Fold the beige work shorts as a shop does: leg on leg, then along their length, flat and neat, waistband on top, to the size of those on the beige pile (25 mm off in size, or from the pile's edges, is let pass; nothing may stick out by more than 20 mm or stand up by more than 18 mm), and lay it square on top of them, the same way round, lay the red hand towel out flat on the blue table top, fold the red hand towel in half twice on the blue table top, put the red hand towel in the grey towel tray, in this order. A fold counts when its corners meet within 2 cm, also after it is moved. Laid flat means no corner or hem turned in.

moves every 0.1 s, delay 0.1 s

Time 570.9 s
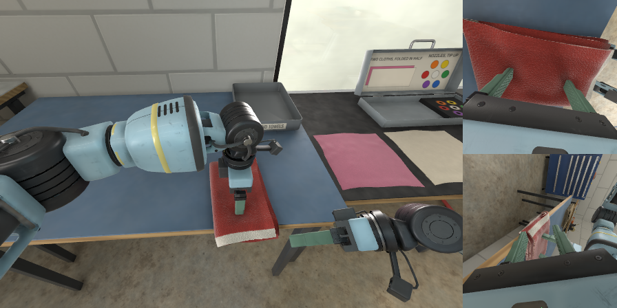C545 R529596290410544505458417465050e640562243 L502605325500600500506500400100e430549298 E496545

L499501511
L499501513
L499501514
L499501514
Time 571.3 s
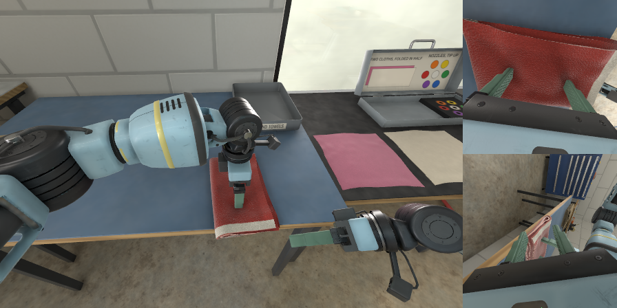C545 R529596290410544505458417465050e640561243 L501605329500600500506500400100e431549298 E496545

L499501513
L499501512
L499502511
L499502510
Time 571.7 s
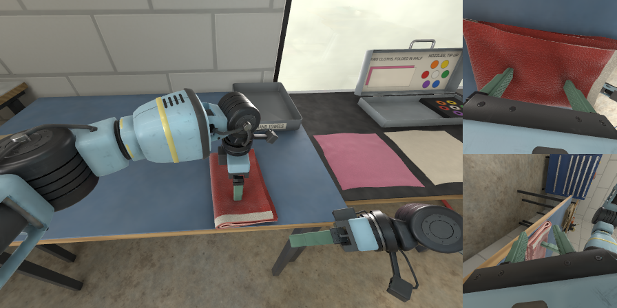C545 R529596290410544505458417465050e640561243 L501605335500600500506500400100e433549298 E496545

L499501507
L499501505
hold
L500502502
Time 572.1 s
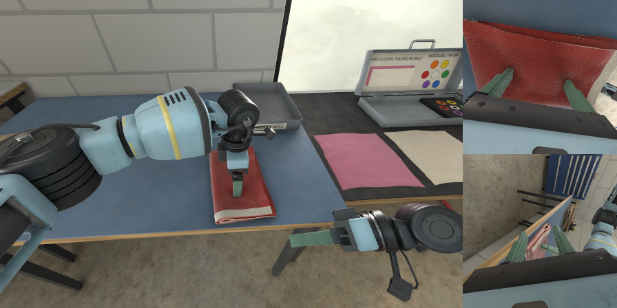C545 R529596290410544505458417465050e640561243 L501605337500600500506500400100e434548298 E496545

hold
hold
L500500500
L500496500
L500492499
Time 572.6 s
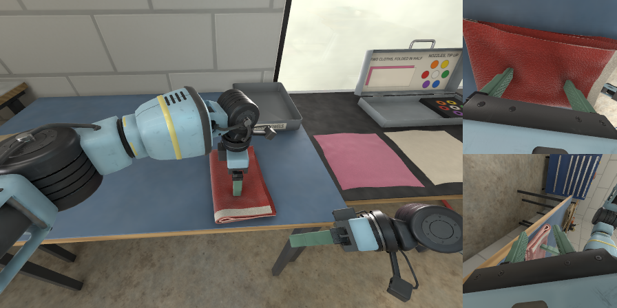C545 R529596290410544505458417465050e640561243 L501605337500600500506500400100e435548298 E496545

L500488498
L500485496
L501484494
L502485493
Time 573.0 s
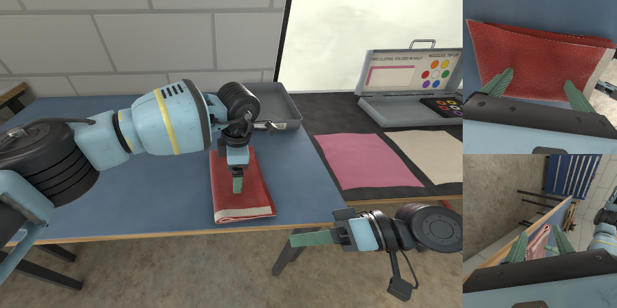C545 R529596290410544505458416465050e640561243 L501600336500600500506500400100e434545298 E496545

L502486491
L502489488
L502491488
L502493490
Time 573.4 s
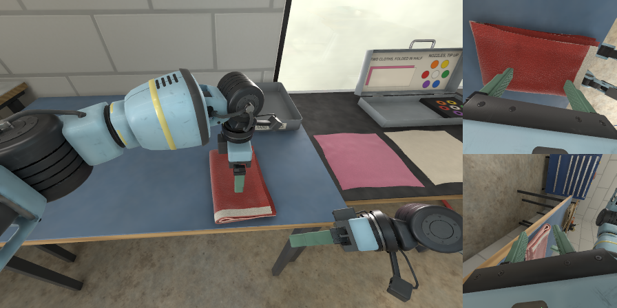C545 R529596290410543505458416465050e640561243 L501595332500600501506501400100e433543298 E496545

L502496494
hold
hold
hold
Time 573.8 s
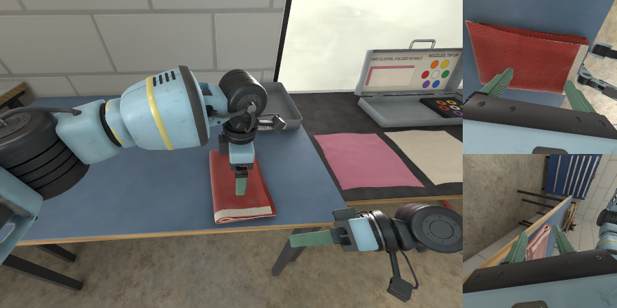C545 R529596290410544505458417465050e640561243 L502593330500600500506500400100e432542298 E496545

R499500500500500500513
R498500500500500500530
R498501500
R498501500500500500540
R497501500500500500540
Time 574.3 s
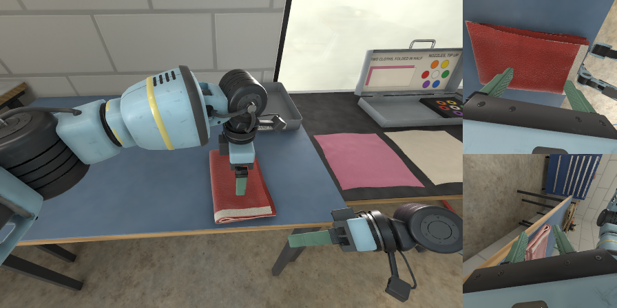C545 R528597290410544505458416465057e640562243 L502593330500600500506500400100e432542298 E496545

R497500500500500500536
hold
hold
hold
